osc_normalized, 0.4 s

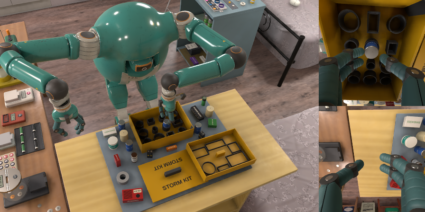R 427 -393 912, 2 1 -100, -5 100 0, 29, tips 0 -24 146, 12 23 146, -12 23 146. L 417 21 795, 0 0 -100, 100 1 0, 29, tips 0 23 145, 12 -22 145, -12 -23 146. Base. Camera 1184 -361 1893, -59 26 -76, 37 93 3

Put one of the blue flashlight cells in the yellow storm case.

[0.000, 0.000, 0.000, 0.000, 0.000, 0.000, 0.52, 0.000, 0.000, 0.000, 0.000, 0.000, 0.000, 0.000, 0.000, 0.000, 0.003, -0.004, 0.017, 0.006, -0.002, -0.002, 0.52, 0.000, 0.002, -0.001, 0.000, -0.003, 0.007, 0.000, 0.005, 0.000, 0.000, 0.000, 0.000]
